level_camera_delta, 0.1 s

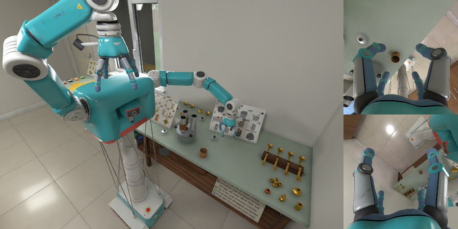R -165 182 473, 0 100 0, 61 0 79, 126, tips 0 -73 123, 72 0 123, 0 72 123, -72 0 123. L 374 694 833, 1 100 0, 65 -1 -76, 83, tips 0 49 123, 48 0 123, 0 -48 123, -48 0 123. Base. Camera 970, 0 55 84, 100 0 0

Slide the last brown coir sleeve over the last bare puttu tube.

R503501498500500500500t500500500i500500500m500500500r500500500 L481524507500500500501t500499500i500500500m500500500r499500500
